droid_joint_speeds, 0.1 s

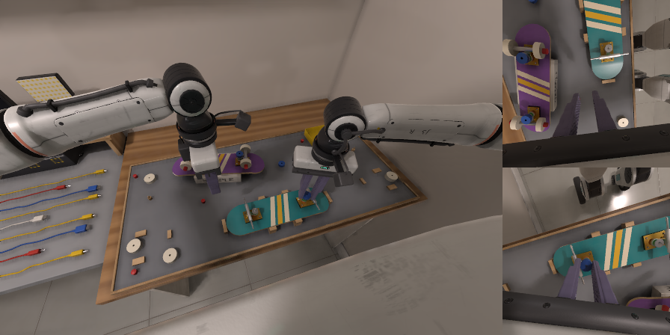R joints 77 64 -88 127 -100 86 89, 350 -249 891, 0 0 -100, 42 91 0, 23. L joints 86 13 -86 95 86 -93 -9, 420 0 946, 0 0 -100, -100 0 0, 26. Torso joints 386. Base. Camera 142 -21 1348, 59 -17 -79, -28 -96 0

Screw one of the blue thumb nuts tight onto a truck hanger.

[-0.14, 0.00, 0.16, 0.00, -0.03, 0.06, 2.11, 0.89, 0.00, 0.00, 0.00, 0.00, 0.00, 0.00, 0.00, 0.80, 0.000, 0.000, 0.000, 0.00]
